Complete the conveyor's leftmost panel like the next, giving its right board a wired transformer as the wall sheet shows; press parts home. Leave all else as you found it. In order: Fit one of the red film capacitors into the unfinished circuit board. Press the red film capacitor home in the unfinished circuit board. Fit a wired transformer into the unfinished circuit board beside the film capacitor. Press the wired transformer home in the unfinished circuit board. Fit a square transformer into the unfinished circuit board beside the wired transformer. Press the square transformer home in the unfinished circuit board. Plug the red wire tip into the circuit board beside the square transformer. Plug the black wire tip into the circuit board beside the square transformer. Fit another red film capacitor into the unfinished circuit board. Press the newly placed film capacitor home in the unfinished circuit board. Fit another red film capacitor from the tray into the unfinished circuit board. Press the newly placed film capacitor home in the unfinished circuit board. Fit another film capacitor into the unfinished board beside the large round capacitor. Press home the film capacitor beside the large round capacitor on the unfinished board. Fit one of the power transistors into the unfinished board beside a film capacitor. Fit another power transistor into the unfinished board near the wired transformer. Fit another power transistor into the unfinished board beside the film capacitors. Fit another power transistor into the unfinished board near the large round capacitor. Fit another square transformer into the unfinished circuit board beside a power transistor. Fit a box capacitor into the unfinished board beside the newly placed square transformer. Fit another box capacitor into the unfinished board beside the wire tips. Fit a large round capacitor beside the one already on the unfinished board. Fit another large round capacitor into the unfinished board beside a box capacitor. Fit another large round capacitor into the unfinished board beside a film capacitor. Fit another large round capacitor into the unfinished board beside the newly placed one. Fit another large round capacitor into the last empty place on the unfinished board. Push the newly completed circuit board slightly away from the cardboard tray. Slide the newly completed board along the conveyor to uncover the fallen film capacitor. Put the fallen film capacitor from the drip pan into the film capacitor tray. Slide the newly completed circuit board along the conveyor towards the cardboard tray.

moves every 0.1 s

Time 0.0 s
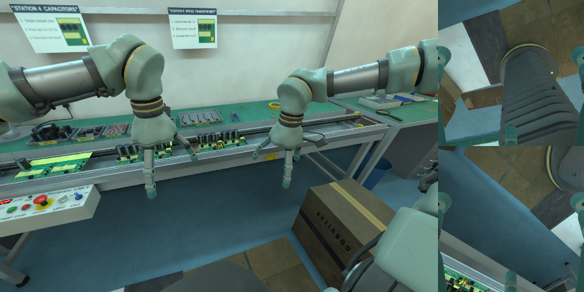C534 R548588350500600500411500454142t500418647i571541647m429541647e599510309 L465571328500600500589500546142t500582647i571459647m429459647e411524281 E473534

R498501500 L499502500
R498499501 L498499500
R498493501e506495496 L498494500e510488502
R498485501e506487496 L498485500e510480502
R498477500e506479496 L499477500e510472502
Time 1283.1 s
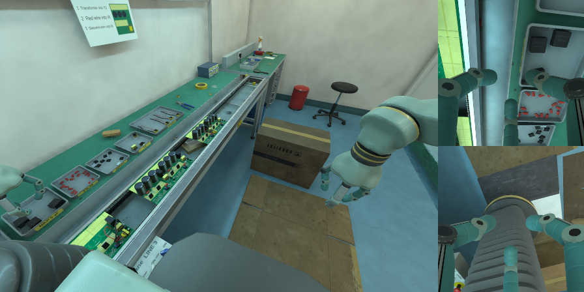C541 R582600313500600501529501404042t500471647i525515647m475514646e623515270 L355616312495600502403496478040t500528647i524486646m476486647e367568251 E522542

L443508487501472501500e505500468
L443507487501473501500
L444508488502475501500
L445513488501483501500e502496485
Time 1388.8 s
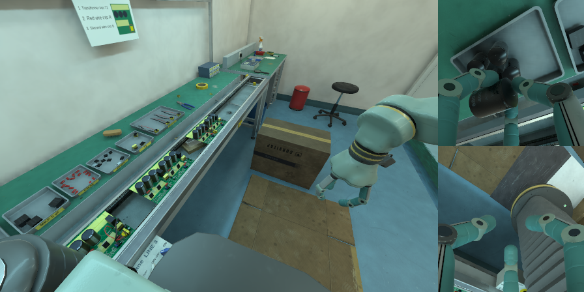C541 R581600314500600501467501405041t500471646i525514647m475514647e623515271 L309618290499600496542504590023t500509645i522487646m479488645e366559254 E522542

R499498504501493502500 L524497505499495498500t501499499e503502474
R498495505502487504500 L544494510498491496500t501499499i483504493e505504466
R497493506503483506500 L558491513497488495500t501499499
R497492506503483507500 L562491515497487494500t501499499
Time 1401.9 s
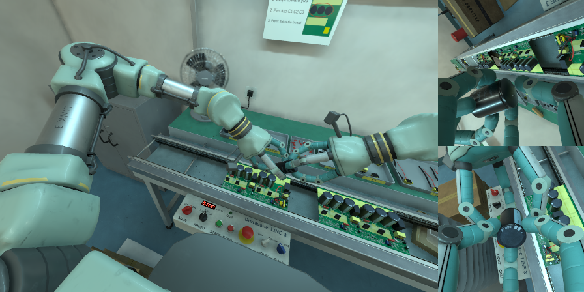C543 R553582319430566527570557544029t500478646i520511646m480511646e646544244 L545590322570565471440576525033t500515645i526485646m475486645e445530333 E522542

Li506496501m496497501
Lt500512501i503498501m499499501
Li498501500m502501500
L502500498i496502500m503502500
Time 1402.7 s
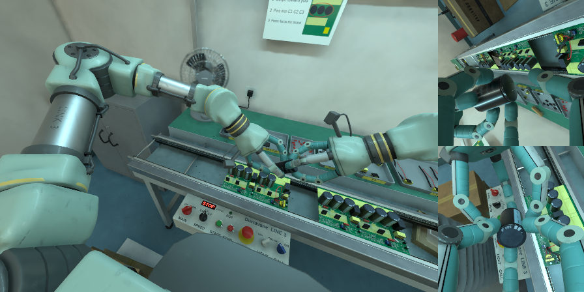C543 R553582319430566527570557544029t500478646i520511646m480511646e646544244 L543588323570565472440576525049t500532646i528484646m472484646e443530332 E522542

L489489503m499499500
Ri480491490 L489489503
L491490502
L495493501
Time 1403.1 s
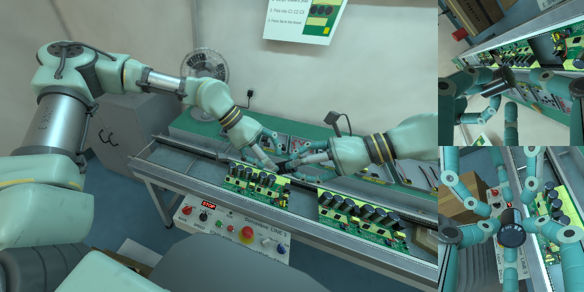C543 R553582319430566527570557544029t500478646i520512646m480511646e646544244 L538584325570565471440576525050t500533646i528484646m471483646e438529331 E522542

hold
L501500499
hold
L502501498
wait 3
L502501497
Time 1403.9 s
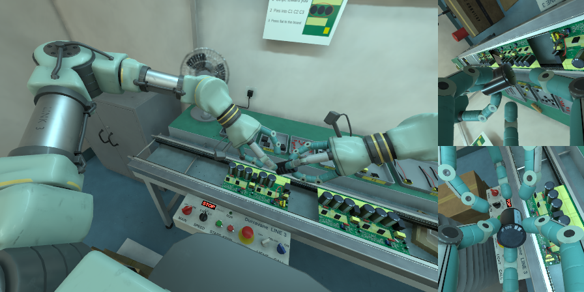C543 R553582319430566527570557544029t500478646i520512646m480511646e646544244 L538584325570565471440576525050t500533646i528484646m471483646e436529330 E522542

L502501496
hold
hold
Rt500514494i481490491m521490490
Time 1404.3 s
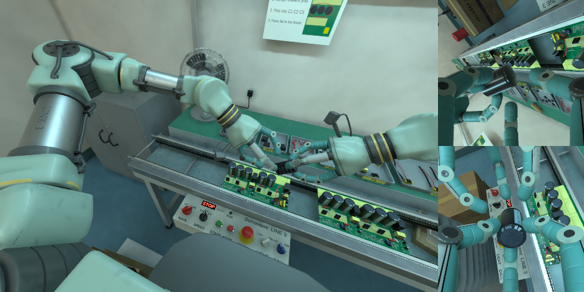C543 R553582319430566527570557544029t500478646i520512646m480511646e646544244 L537584324570565471440576525050t500533646i528484646m471483646e436529330 E522542

hold
hold
R504504502491508501500t500516492i477488487m524488486 L502504502502502500500t500496500i496502500m504502500
R505507505482516502500t500523488i469484480m531483479 L502508506505505499500
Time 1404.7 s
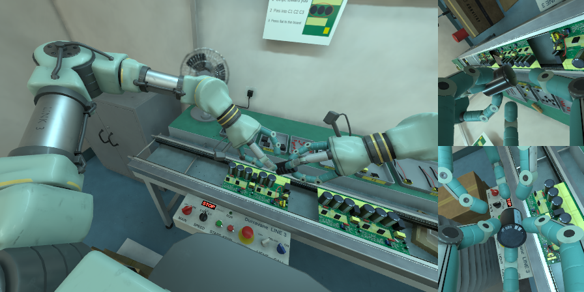C543 R553583320431567527572560536029t500479645i520512646m481511646e646543244 L537584325570565471441576527047t500531646i527484647m473484646e436529330 E522542

R506509508476522502500t500523487i468483479m532482478 L501510509506507498500t500496500i496502500m504502500
R506510509475523502500 L501510511506507498500t500496500i496502500m504502500
R506509509476524502500e472472539 L500510510506507498500t500492497i489506496m510506496
R507509508476524502500 L501510510507507499500t500498500i498501500m502501500
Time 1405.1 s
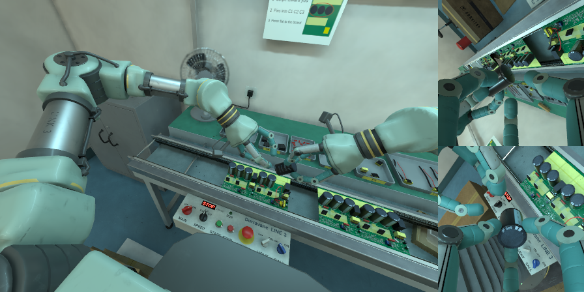C543 R554586323436573524574567494028t500479645i520512646m481511646e643539248 L537588329569566470446575538031t500525645i520488645m480488645e437534331 E522542

R507508507477525501500 L501510509507507499500t500491497i488507495m512507495
R507509507478525501500 L501510509506507498500t500482493i478513488m522513488
R506509508478526501500 L501510509506507498500t500502502i504498502m497498502
R506509508479526501500 L501510510506507498500
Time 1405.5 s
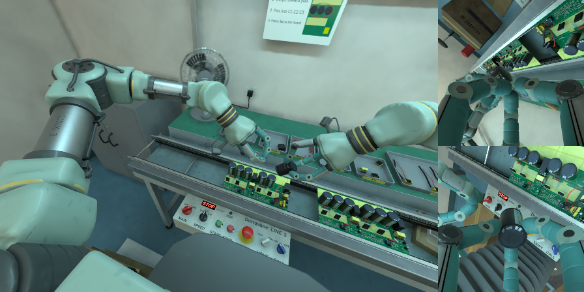C543 R556590326443579522564560452028t500479645i520512646m481511646e639534252 L536591333568566469452573549011t500517644i510494642m489494642e437538333 E522542

R506509508479527500500 L501510510506507498500t500513505
R506509508480527500500 L501510510506507498500
R506509508480528500500 L501510510506506498500
R506509507481528500500t500522488m533482477e461476537 L501510510506506499500
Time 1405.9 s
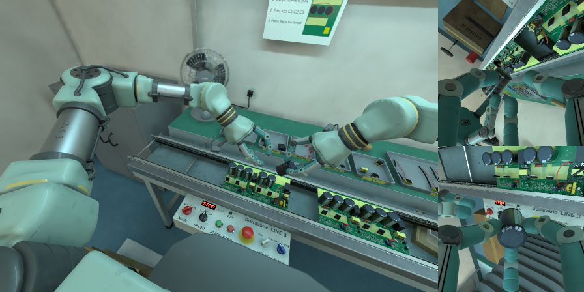C543 R558593329450585519542543420028t500479645i520512646m481511646e635529257 L536594338567567468459570558035t500526647i522487647m478487647e438541333 E522542

R506509507481528499500 L500511509506507499500
R506509507482529499500 L500510509506507498500
R505509507483529499500t500524487i466482477m534481475 L501510509506507498500
R506509508484530498500t500522488i468483479m533482477 L502511509506507498500
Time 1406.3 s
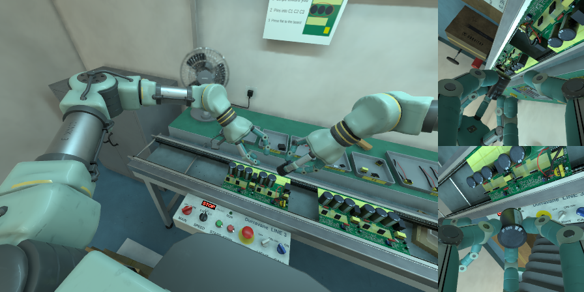C543 R559596332458589516509522403028t500479645i520512646m481512646e629524261 L536598342566567467466566567036t500526647i523487647m478487647e440544334 E522542

R506509508484530498500 L503512509506507498500
R506509508484530498500 L504513508506507498500
R506509507485530498500 L506513508506507499500
R506509507486531497500 L507513507506507499500
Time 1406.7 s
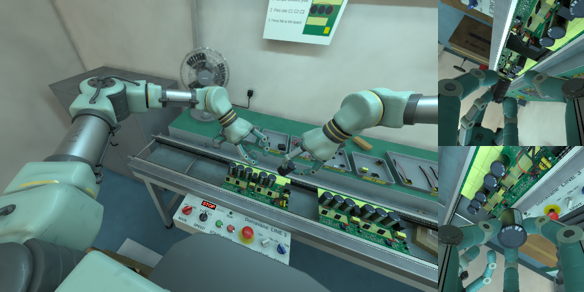C543 R561599334465593513476504403028t500479645i520512646m481512646e623520266 L537602345565568466474562574036t500526647i523487647m478487647e442547335 E522542

R506509507487531497500 L507514506506507499500
R506509507488531497500 L507515506506506498500
R506509507489532496500e458498532 L508515506506506498500
R505509507489530496500e461503531 L507514506506506498500
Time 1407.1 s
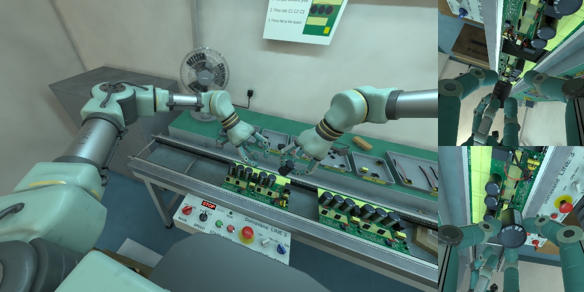C543 R563602337473596510440491421028t500479645i520512646m481512646e616518271 L539607348563569465482557580036t500526647i523487647m478487647e446551336 E522542

R504507504493521498500t500524487i466483477m535481475 L506509503
R503504501497510499500t500523488m534481476
Rt500522489i467484479m533482477 L502502498
hold
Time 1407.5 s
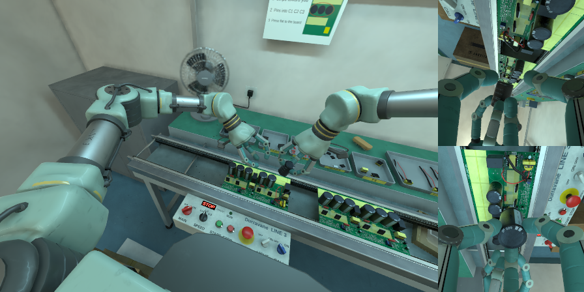C543 R563604339477597508426488434028t500479645i519512646m481512646e615519272 L540609349563570465485554583036t500526647i523487647m478487647e448552336 E522542

hold
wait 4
R502501498
hold
hold
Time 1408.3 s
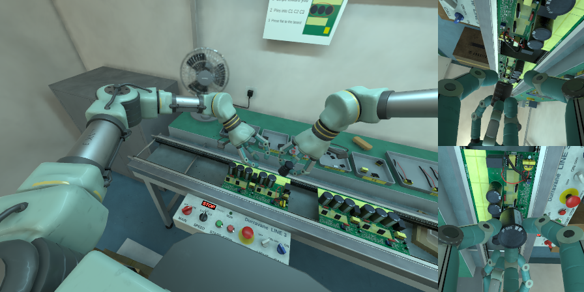C543 R563604339477597508426488434028t500479645i519512646m481512646e615519273 L540609349563570465485555583036t500526647i523487647m478487647e448552337 E522542

hold
R504504502496511498500e469503523 L503506501502503500500
R505507505493523497500e464505527 L506511504504505499500
R505510507491531496500e459506530 L508515506506506499500
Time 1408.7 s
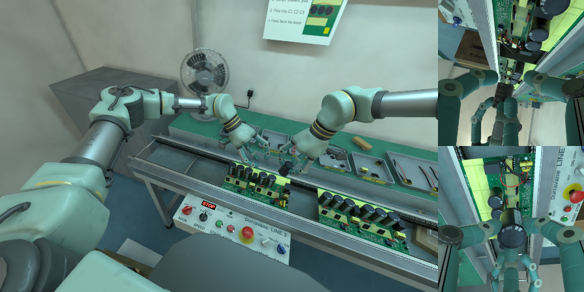C543 R564606340480598507415486449028t500479645i519512646m481512646e613520274 L541611351562570465489552585036t500526647i523487647m478487647e450553337 E522542

R506510508492533495500e460508529 L508515506506506498500
R506510507492533495500e460509529 L507514505506507498500
R506509507493533494500e462513528 L507514505506507498500
R506509507494533494500 L508514505506507499500
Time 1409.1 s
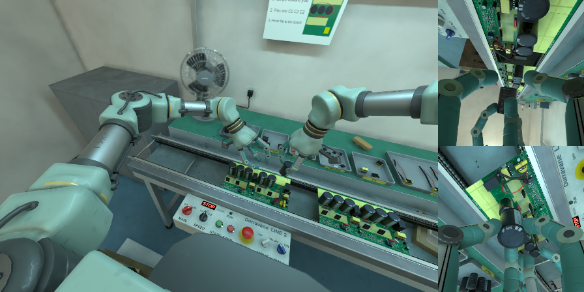C543 R566609343489599503401490489028t500479645i519512646m481512646e609523278 L543616353561571465498546589036t500526647i523487647m478487647e454557337 E522542

R506510507495533494500e459512527 L508515506506507499500
R506510506496533494500e458513528 L508515506505507499500
R506512506496531494500e458514526 L507515506505506498500
R505522504497525495500e463523526 L507515505505506498500
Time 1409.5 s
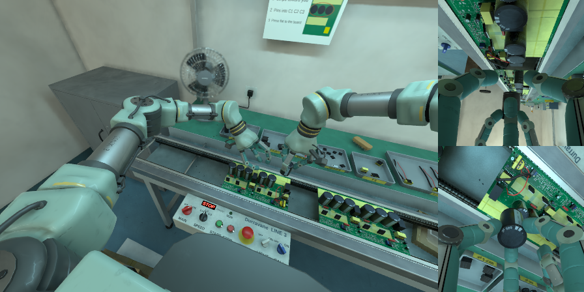C543 R567613346497600500405497530028t500479645i519512646m481512646e604526283 L545622356560572464507540592036t500526647i523487647m478487647e459560337 E522542

R504533502498517496500e466531526 L507514505506506498500
R503534500 L506512504505506499500
R503527499500503499500 L506509503504504499500
R502514499 L503505501502502500500
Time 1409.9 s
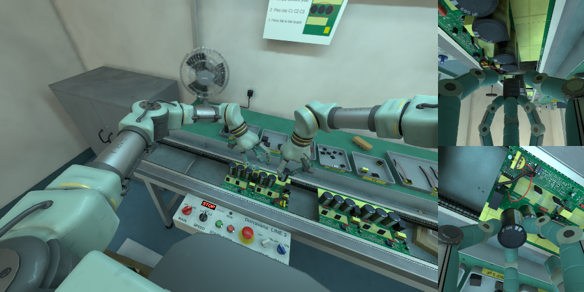C543 R568624347499600499409500541028t500479645i519512646m481512646e603535286 L547626359559573465514534593036t500526647i523487647m478487647e463563337 E522542

hold
R502502497
hold
hold
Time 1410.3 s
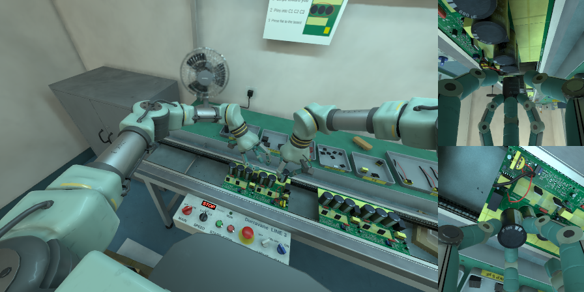C543 R568625347500600499409500541028t500479645i519512646m481512646e603536286 L547626359559573465514534593036t500526647i523487647m478487647e464564337 E522542

hold
R502501498
hold
R501500497
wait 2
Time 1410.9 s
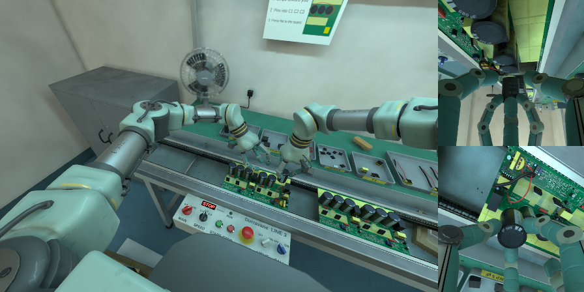C543 R567624347499600499409500541028t500479645i519512646m481512646e603536286 L547626359559573465514534593036t500526647i523487647m478487647e464564337 E522542

hold
R504502500
R506503501501501501500
R506509500
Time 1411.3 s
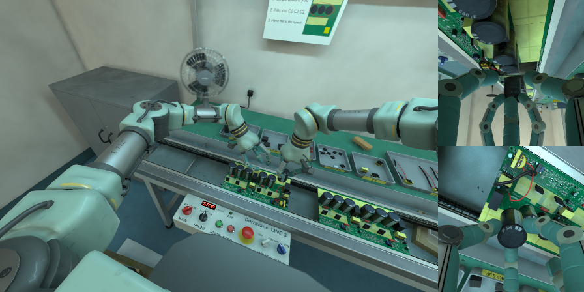C543 R568625347499600499409500541028t500479645i519512646m481512646e603536286 L547626359559573465514534593036t500526647i523487647m478487647e464564337 E522542

R504515499
R502520498
R501521498
R502521498
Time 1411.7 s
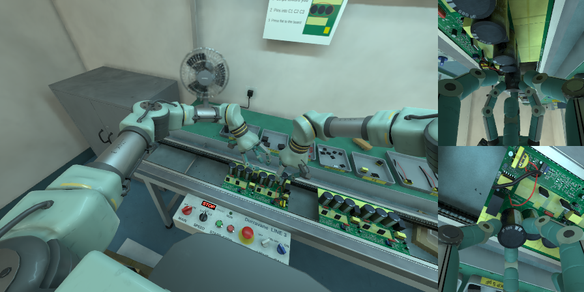C543 R568632347498600499409499541028t500479645i519512646m481512646e604540287 L547626359559573465514534593036t500526647i523487647m478487647e464564337 E522542

R502520498
R502514497
R502507497
hold
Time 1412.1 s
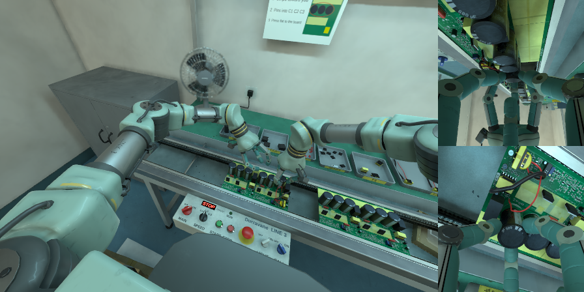C543 R568636347498600500409499541028t500479645i519512646m481512646e603544288 L547626359559573465514534593036t500526647i523487647m478487647e464564337 E522542

hold
R502504497501500500500m534483476
R501506496
R501507496501500500500
R502505497
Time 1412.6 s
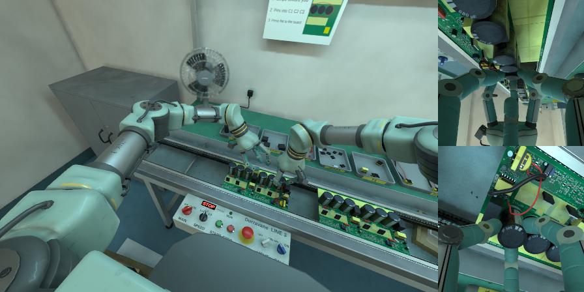C543 R568637347498600501409498541028t500479645i519512646m481512646e604545287 L547626359559573465514534593036t500526647i523487647m478487647e464564337 E522542

hold
R502503498
R502502498
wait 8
Rt499521489i467485478
hold
hold
R502502498
hold
hold
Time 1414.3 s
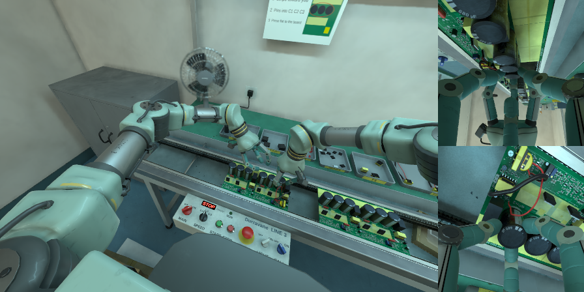C543 R568638347498600501409498541028t500479645i519512646m481512646e604545288 L547626359559573465514534593036t500526647i523487647m478487647e464564337 E522542

hold
R502503498
hold
Rt499522488i465483476m536481473
Rt499526486i462481472m539479469
Rt499529483i459479467m542478464
Rt499530482i458479465m543477462
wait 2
R502501498500499500500
R502499497
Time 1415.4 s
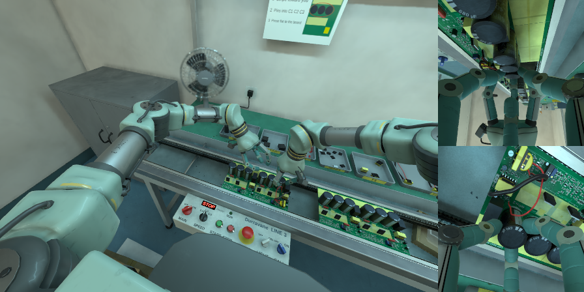C543 R568638347498600501409498541028t500480645i519512646m481512646e604545288 L547626359559573465514534593036t500526647i523487647m478487647e464564337 E522542

R502499497500499501500
R502500498t499525486i463481472m539479469
Rt499520490i467484479m534482476
R501503498t499520490
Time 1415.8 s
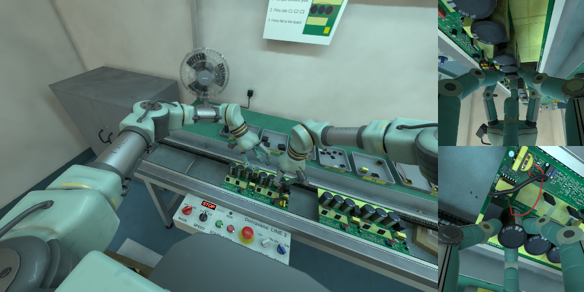C543 R568638347497600501409497540028t500480645i519512646m481512646e604545287 L547626359558573465514534593036t500526647i523487647m478487647e464564337 E522542

Rt499520490m535482475
hold
R502502498t499522488i465483476m536481473
Rt499520489i467484478m535482475
hold
Rt499520490
Rt499520490
Rt499522489i465483477m536481473
R502502497t499525486i462481472m539479468
Rt499528483i459479467m542478463
R503502498t499525486i462481472m539480468
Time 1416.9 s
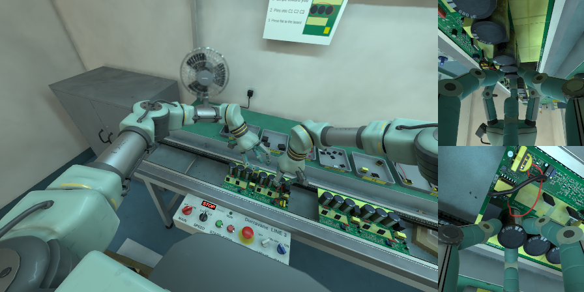C543 R568638347497600501409497540028t500480645i519512646m481512646e604545287 L547626359559573465514534593036t500526647i523487647m478487647e464564337 E522542

Rt499528484i460479468m542478464
Rt499529482i458478465m543477461
Rt499527484i460480468m541478464
R501501499t499522489i465483476m536481473
R501502498t499520490i467485478m535482475
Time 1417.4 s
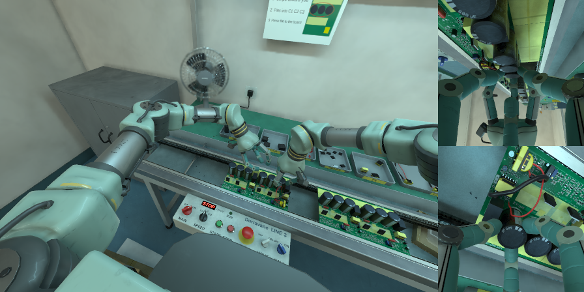C543 R568638347497600501409497540028t500480645i519512646m481512646e604546287 L547626359558573465514534593036t500526647i523487647m478487647e464564337 E522542

Rt499520490
Rt499520490
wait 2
R502503498t499523488i464483475m538481471
R502505498t499524487i463482474m538480470
R502507498t499524487i463482473
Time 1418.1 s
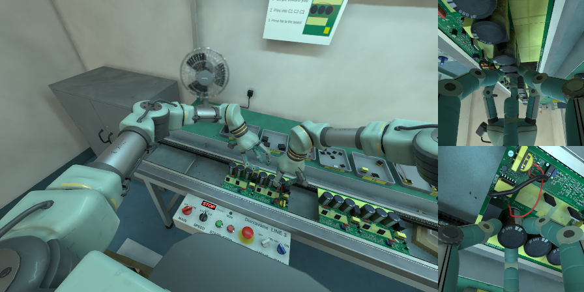C543 R568639347497600501409497540028t500479645i519512646m481512646e604546288 L547626359559573465514534593036t500526647i523487647m478487647e464564337 E522542

R502508498t499528484i460480468m542478464
R502510498t499531480i457478462m544476458
R502512497t499534477i455476456m546475452
R502513497i455476457
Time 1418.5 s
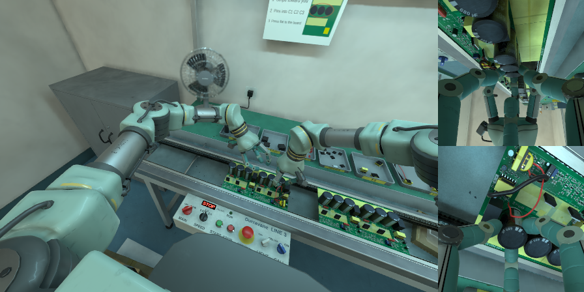C543 R568639348497600501409497540027t500480645i519512645m481512646e604547288 L547626359559573465514534593036t500526647i523487647m478487647e464564338 E522542

R502515497t500535475i456474458m544474457
R502516497
R502518497
hold
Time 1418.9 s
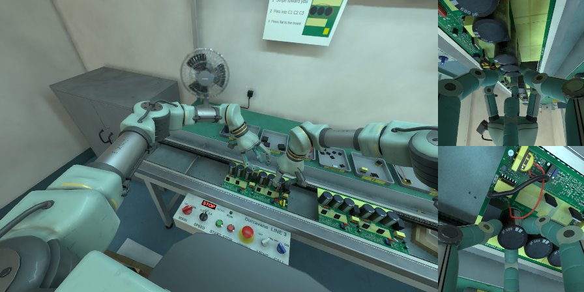C543 R568640348497600502409497541027t500480644i519512645m481512645e604547289 L547626359559573465514534593036t500526647i523487647m478487647e465564338 E522542

hold
hold
R502511497
R502507497
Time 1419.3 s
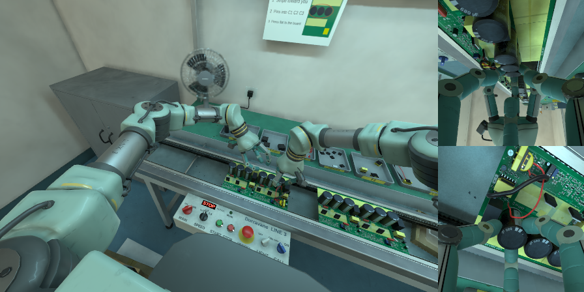C543 R568639348497600501409497540027t500480644i519511645m481511645e604547289 L548626360558573465514534593036t500526647i523487647m478487647e465564338 E522542

R502506497
hold
R502506497
hold
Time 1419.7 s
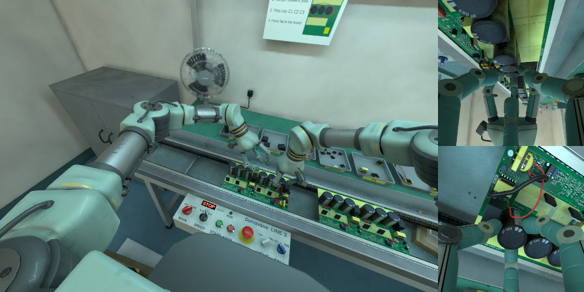C543 R568639347497600501409497541027t500480644i519511645m481511645e604547288 L547626359559573465514534593036t500526647i523487647m478487647e464564338 E522542

hold
R502504497
R502503497
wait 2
R502502498
